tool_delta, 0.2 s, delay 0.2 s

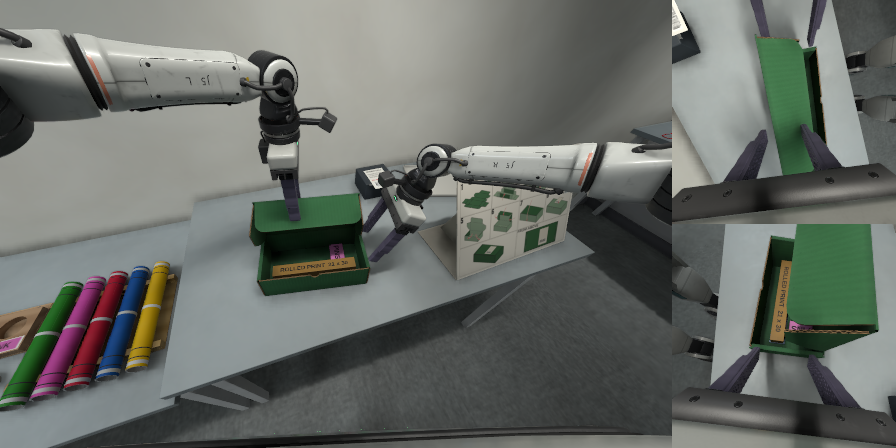R 91 471 369, -41 91 -5, -12 0 99, 88. L -97 358 391, 0 100 0, 11 0 -99, 61. Base. Camera 572, 0 74 68, 100 0 0

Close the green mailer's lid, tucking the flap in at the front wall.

R494505527500500498501 L499502510500500498495 B500500500
